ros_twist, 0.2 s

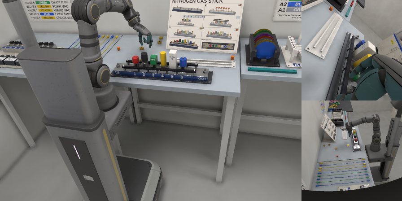R 383 -132 983, 2 5 -100, -35 -94 -6, 25, tips 13 13 104, 13 65 105, 5 37 62. Base. Camera -702 -520 1509, 74 27 -62, 27 -96 -9

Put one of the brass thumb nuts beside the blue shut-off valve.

twist: {linear: {x: 0.259, y: 0.055, z: -0.081}, angular: {x: -0.08, y: 0.02, z: 1.12}}
gripper: {position: 0.027}
thumb: {thumb_x: 0.000, thumb_y: 0.000, thumb_z: 0.000}
index: {index_x: 0.000, index_y: 0.000, index_z: 0.000}
middle: {middle_x: 0.000, middle_y: 0.000, middle_z: 0.000}
cmd_vel: {linear: {x: 0.000, y: 0.000}, angular: {z: 0.00}}
